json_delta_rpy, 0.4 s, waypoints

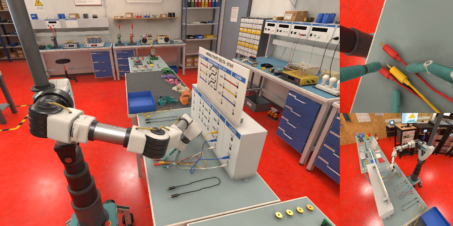R 474 -34 819, -59 19 -79, 75 -24 -62, 49, tips 0 -35 200, 24 12 197, -28 15 197. Base. Camera 284 -884 1619, 24 85 -48, 96 -28 -1

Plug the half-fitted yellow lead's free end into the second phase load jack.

{"arm": {"position": {"x": -1.2, "y": 0.3, "z": -3.6}, "rotation": {"roll": -0.2, "pitch": 0.1, "yaw": -0.1}, "grip": 0.45, "thumb": {"thumb_x": 0.0, "thumb_y": -0.4, "thumb_z": 0.0}, "index": {"index_x": 19.5, "index_y": 20.6, "index_z": 3.1}, "middle": {"middle_x": -12.1, "middle_y": 12.0, "middle_z": 2.6}}}
